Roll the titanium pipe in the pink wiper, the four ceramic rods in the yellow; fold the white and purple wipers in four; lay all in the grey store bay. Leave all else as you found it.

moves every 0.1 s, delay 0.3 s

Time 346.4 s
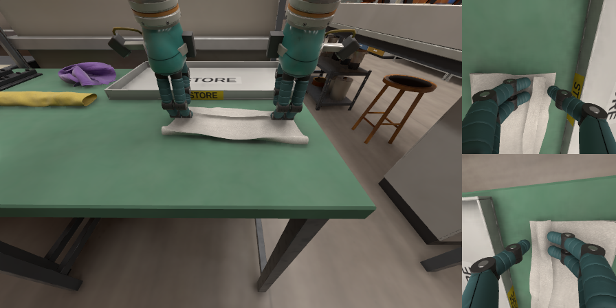C543 R526538331500597526498526403024t500479645i512520647m488520646e576435285 L475538332500596526502474596024t500521645i512480647m488480647e419447285 E500543

R500497509 L500497509
R500497509 L500497508
R500497509 L500496508
R500495508 L500494506e503496500
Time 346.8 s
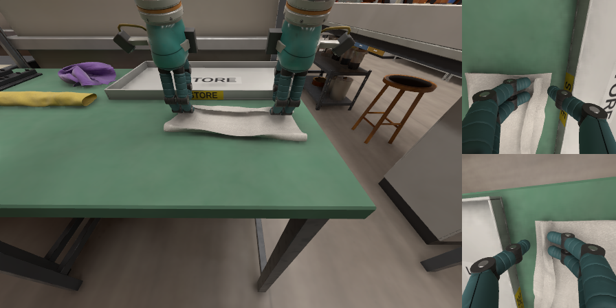C543 R526537335500597526498526403024t500479645i512520647m488520646e576437285 L475537337500596526502474596024t500521645i512480647m488480647e420448286 E500543

R500493505 L500492504e502494500
R500492503 L500491502e500494499
R500492501 L500492500
R500490500 L500490500
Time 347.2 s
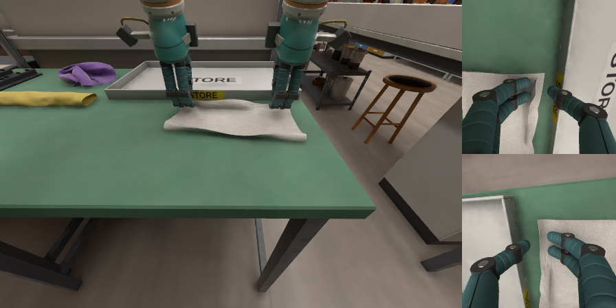C543 R526536338500597526498526403024t500479645i512520647m488520646e576438285 L475536340500596526502474596024t500521645i512480647m488480647e421447286 E500543

R500490499 L500491499
R500490500 L500491499
R500491500e499492498 L500491499
R500493499 L500493499
